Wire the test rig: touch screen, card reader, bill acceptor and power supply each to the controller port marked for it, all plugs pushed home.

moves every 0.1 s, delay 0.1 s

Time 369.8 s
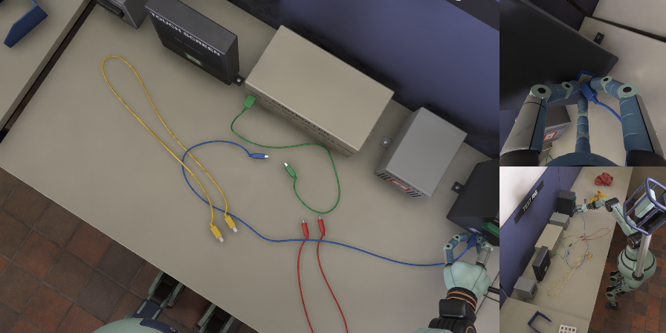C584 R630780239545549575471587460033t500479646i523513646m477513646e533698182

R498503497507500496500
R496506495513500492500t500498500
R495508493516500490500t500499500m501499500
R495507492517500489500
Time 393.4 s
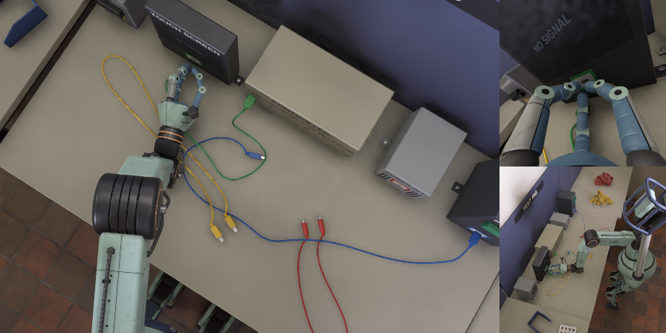C584 R462783338523504597540591487005t500490646i509505647m490506646e452697254

Rt500504500i496498500m504498500
Rt500504500i496497500m504498500
Rt500504500i496498500m504498500
Rt500503500i498499499
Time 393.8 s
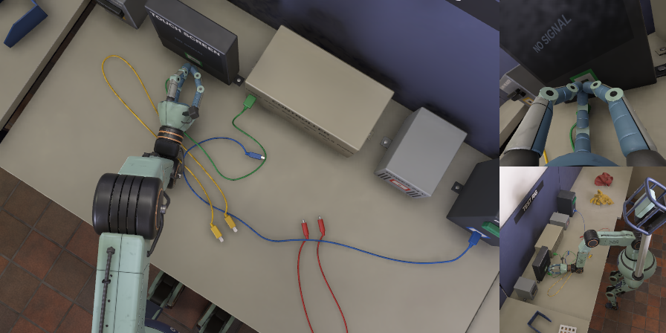C584 R462783338523504597540591487000t500492647i507504648m492504647e452697254

Rt500505498i493496496m506497497
Rt500505497
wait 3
R502499490498500501500t500503498i495497497m504498497
R503497479494500501500t500494500i504502499m496502499
R503492473492500502500t500485500i513507499m487507500
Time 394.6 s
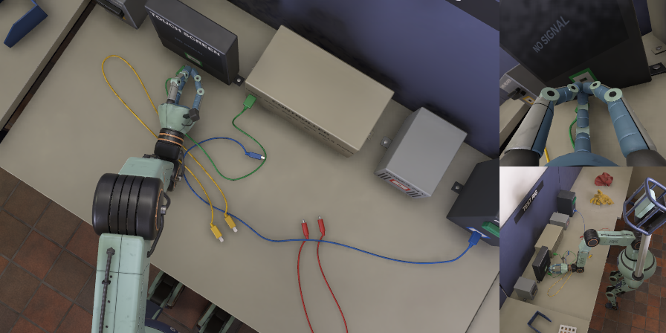C584 R463783333523508597540590483000t500492647i507504647m493504646e452694253

R503487471491500502500t500482500i516509500m485509500
R503479474490500502500t500487500
R502474479490500502500
R500475485492500502500
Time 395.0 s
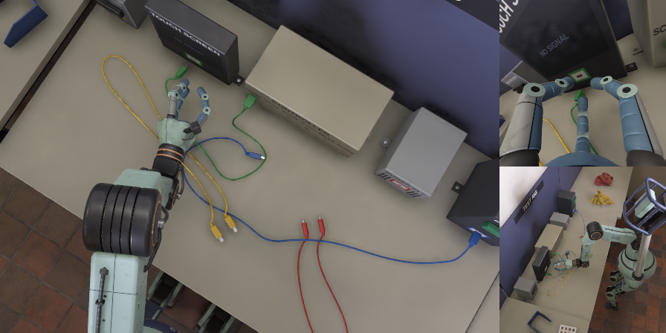C584 R464775322522523595537588470034t500474647i521512647m479513646e454676246

R500480491494500502500
R500488496496500501500
R500495498
R500498500499500500500
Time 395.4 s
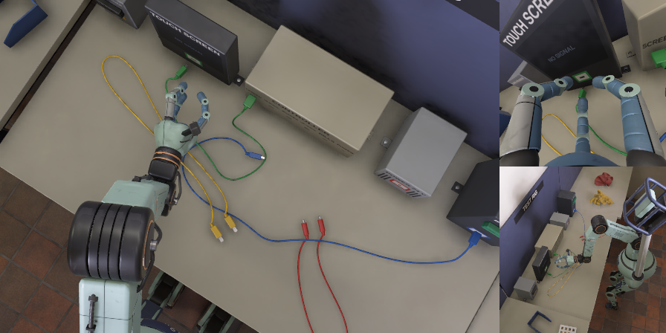C584 R464769319522529593536587465036t500474647i522513647m478513647e454667241

R500499500
hold
hold
hold
R495501502496499495500t500504499i494497498m504497499
